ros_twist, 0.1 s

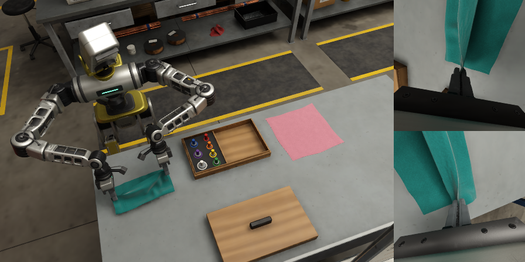R 509 -104 54, 34 2 -94, 94 4 34, 3. L 472 142 69, 34 2 -94, -94 -4 -34, 2. Base. Camera 1214 143 1238, -61 13 -78, 30 95 -8

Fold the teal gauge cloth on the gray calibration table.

right_twist: {linear: {x: -0.063, y: -0.006, z: -0.043}, angular: {x: 0.00, y: 0.00, z: 0.00}}
right_gripper: {position: 0.000}
left_twist: {linear: {x: -0.083, y: -0.004, z: -0.074}, angular: {x: 0.00, y: 0.00, z: 0.00}}
left_gripper: {position: 0.000}
cmd_vel: {linear: {x: 0.000, y: 0.000}, angular: {z: 0.00}}
